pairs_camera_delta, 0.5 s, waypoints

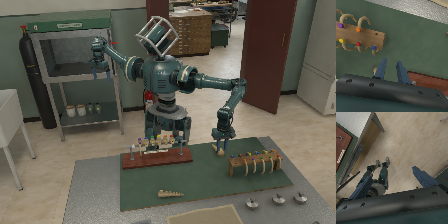R -433 -220 1785, 3 87 49, -86 -23 46, 110. L 293 197 1465, 3 88 48, -99 10 -12, 28. Base. Camera 1079, -3 -87 -49

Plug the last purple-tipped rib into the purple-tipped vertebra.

R: position x=+0 y=+0 z=+0 | L: position x=+167 y=+32 z=-21 rotation rx=+0.9 ry=+0.0 rz=-0.4 | base forward=+0 left=+0 turn_left=+0.0
